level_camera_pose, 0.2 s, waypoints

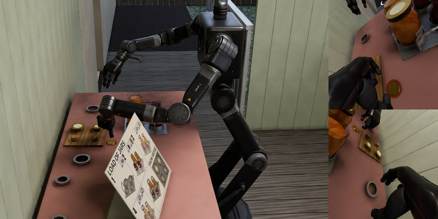R -281 893 2117, -34 94 -3, -38 -17 -91, 66, tips 15 6 125, 24 87 126, 6 88 126, -10 40 66, -22 39 59. L -239 978 1725, 0 100 0, 24 0 -97, 31, tips 16 -15 108, 16 -78 108, 6 -44 74, -10 -40 66, -21 -39 60. Base. Camera 1026, 0 44 90, 100 -1 0
R430723779466594497462483409066t500500500i500500500m500500500r500500500l500500500 L440745681500600500524500403031t500500500i500500500m500500500r500500500l500500500 B500500500

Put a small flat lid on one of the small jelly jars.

Rt500499500i500501500m500501500 L440746681500600501524501403031m500500501
